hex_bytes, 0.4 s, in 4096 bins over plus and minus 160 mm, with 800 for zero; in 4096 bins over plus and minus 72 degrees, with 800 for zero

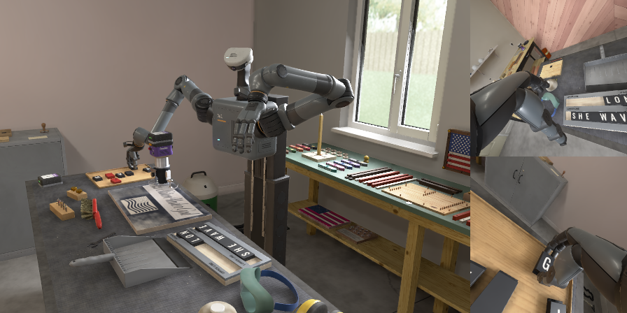R -566 646 2144, -1 100 2, -56 -2 83, 43, tips 17 17 123, 26 76 125, 6 76 124, -13 40 63. L 34 300 1236, 0 100 -1, 38 1 93, 96, tips 17 13 122, 29 -106 123, 6 -107 125, -18 -107 121. Base. Camera 674, 0 27 96, 100 -1 0

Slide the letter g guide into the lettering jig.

90B79F4FC800800800B628008008007F47DD7FC8007E97FD7FF8007DA800800800800800800000800800800800800800800800800800800800800800800
